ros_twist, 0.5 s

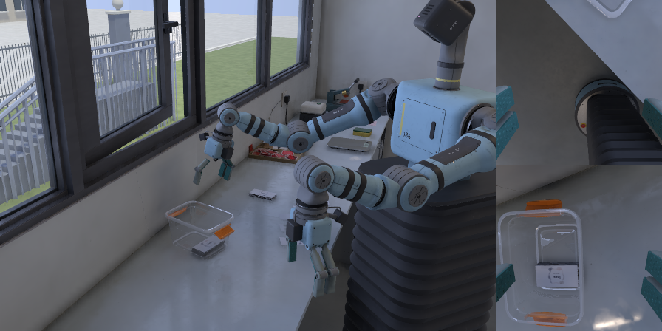R 542 -420 194, 23 -12 -97, -88 -45 -15, 120. L 552 212 223, 0 0 -100, 0 -100 0, 120. Camera 1015 937 792, -38 -85 -35, -91 40 2

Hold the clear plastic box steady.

right_twist: {linear: {x: -0.002, y: 0.009, z: -0.005}, angular: {x: -0.01, y: 0.05, z: 0.06}}
right_gripper: {position: 0.120}
left_twist: {linear: {x: 0.000, y: 0.000, z: 0.000}, angular: {x: 0.00, y: 0.00, z: 0.00}}
left_gripper: {position: 0.120}
